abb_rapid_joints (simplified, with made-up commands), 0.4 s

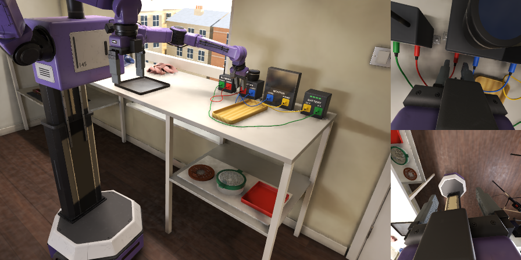R joints 152 28 43 106 -14 -89 74, 448 -137 294, 0 0 -100, 0 -100 0, 94. L joints 79 74 90 64 -85 -88 103, 505 683 73, 5 38 -92, 99 -13 0, 30. Torso joints 807. Base. Camera 1057 -755 537, -45 77 -45, 85 52 5
T_ROB_R: MoveAbsJ [152.4,28.4,43.2,106.3,-14.3,-88.8,73.7], v10, fine, tool0;
T_ROB_R: g_MoveTo 94.0;
T_ROB_L: MoveAbsJ [79.2,74.2,90.4,64.1,-84.8,-87.7,103.1], v10, fine, tool0;
T_ROB_L: g_MoveTo 30.5;
Set_torso [807.3];
Set_base [0.0,0.0,0.0];

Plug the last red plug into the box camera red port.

T_ROB_L: MoveAbsJ [87.6,78.4,90.1,84.9,-78.3,-106.2,123.5], v300, fine, tool0;
Set_base [-0.1,0.0,0.0];
